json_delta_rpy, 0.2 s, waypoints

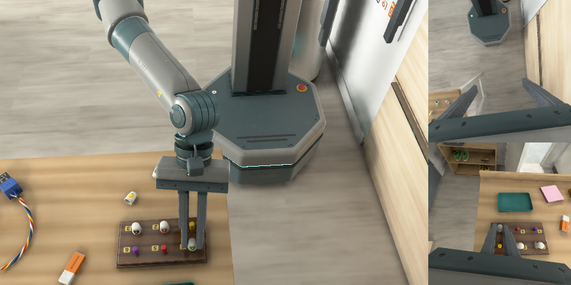R 894 -308 48, 53 -7 -85, -14 -99 -1, 17. L 556 52 249, 0 0 -100, 0 100 0, 128. Camera 1224 -287 797, -60 4 -80, 6 100 0

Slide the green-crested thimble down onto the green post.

{"right": {"position": {"x": -0.6, "y": 0.5, "z": -11.1}, "rotation": {"roll": -0.5, "pitch": 0.3, "yaw": -0.4}, "grip": 0.00}, "left": {"position": {"x": -0.3, "y": -0.3, "z": -0.1}, "rotation": {"roll": 0.0, "pitch": -0.1, "yaw": 0.0}}}
